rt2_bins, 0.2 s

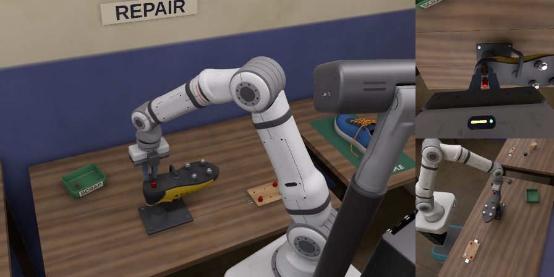R 533 205 194, 0 0 -100, -13 -99 0, 15. Base. Camera -260 609 1057, 61 -48 -63, -58 -81 6

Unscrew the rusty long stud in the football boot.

0 128 129 128 127 127 170 255 128 128 128
